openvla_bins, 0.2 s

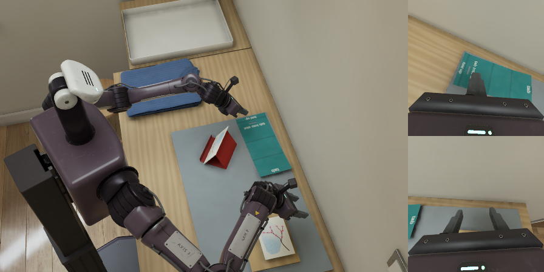R 320 237 1562, 72 28 64, 32 69 -65, 60. L 161 -96 1862, 66 30 69, 45 58 -68, 0. Base. Camera 1544, -4 -61 -79

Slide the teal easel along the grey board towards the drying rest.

120 128 146 123 126 132 139 135 131 120 124 100 127 1 128 128 128
